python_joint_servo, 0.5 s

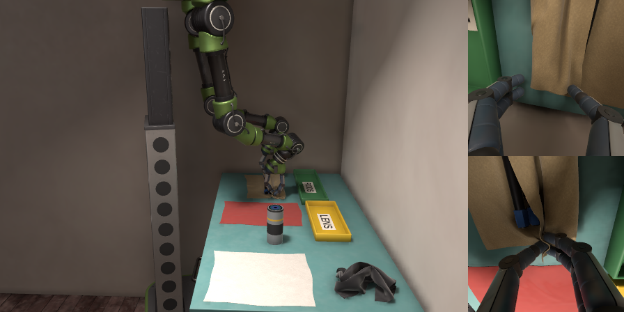R joints -19 4 70 23 -109 34, 369 -76 830, -2 1 -100, 97 -25 -3, 0, tips 0 -5 146, 12 5 147, -12 5 147. L joints -7 4 74 -4 -108 -8, 443 178 844, 17 -5 -98, -95 25 -17, 68, tips 0 43 146, 12 -42 147, -12 -42 146. Torso joints 812. Base. Camera -136 -1674 1491, 19 94 -28, 98 -20 -1
right.servo_j([-0.332, 0.069, 1.221, 0.401, -1.895, 0.598])
right.gripper.move(0.000)
right.move_thumb(0.000, -0.005, 0.146)
right.move_index(0.012, 0.005, 0.147)
right.move_middle(-0.012, 0.005, 0.147)
left.servo_j([-0.129, 0.078, 1.287, -0.066, -1.883, -0.133])
left.gripper.move(0.068)
left.move_thumb(0.000, 0.043, 0.146)
left.move_index(0.012, -0.042, 0.147)
left.move_middle(-0.012, -0.042, 0.146)
torso.move(0.812)
base.move(0.000, 0.000, 0.000)

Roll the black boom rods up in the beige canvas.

right.servo_j([-0.361, -0.028, 1.397, 0.375, -1.887, 0.637])
right.move_thumb(0.000, 0.020, 0.131)
right.move_index(0.012, -0.016, 0.137)
right.move_middle(-0.012, -0.014, 0.137)
left.servo_j([-0.128, 0.077, 1.287, -0.065, -1.877, -0.133])
left.gripper.move(0.069)
left.move_thumb(0.000, 0.044, 0.146)
left.move_index(0.012, -0.041, 0.146)
left.move_middle(-0.012, -0.043, 0.146)
